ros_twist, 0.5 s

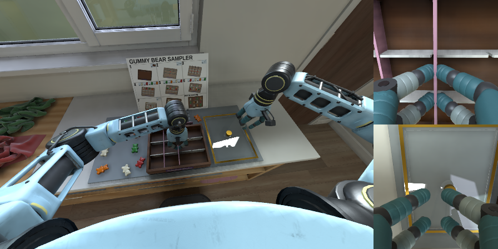R 395 -294 159, 0 1 -100, -2 100 1, 11, tips 19 -13 131, 19 14 131, -19 13 131, -19 -14 131. L 380 3 59, 0 3 -100, -1 -100 -3, 0, tips 19 6 129, 19 -7 130, -19 -6 130, -19 6 130. Base. Camera 124 -10 593, 56 -6 -83, -11 -99 0

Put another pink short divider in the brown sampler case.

right_twist: {linear: {x: 0.000, y: 0.000, z: 0.000}, angular: {x: 0.00, y: 0.00, z: 0.00}}
right_gripper: {position: 0.011}
right_thumb: {thumb_x: 0.000, thumb_y: 0.000, thumb_z: 0.000}
right_index: {index_x: 0.000, index_y: 0.000, index_z: 0.000}
right_middle: {middle_x: 0.000, middle_y: 0.000, middle_z: 0.000}
right_ring: {ring_x: 0.000, ring_y: 0.000, ring_z: 0.000}
left_twist: {linear: {x: 0.001, y: 0.012, z: -0.004}, angular: {x: 0.00, y: 0.00, z: 0.00}}
left_gripper: {position: 0.000}
left_thumb: {thumb_x: 0.000, thumb_y: 0.003, thumb_z: 0.003}
left_index: {index_x: 0.000, index_y: 0.001, index_z: -0.003}
left_middle: {middle_x: 0.000, middle_y: 0.000, middle_z: 0.000}
left_ring: {ring_x: 0.000, ring_y: 0.000, ring_z: 0.000}
cmd_vel: {linear: {x: 0.000, y: 0.000}, angular: {z: 0.000}}
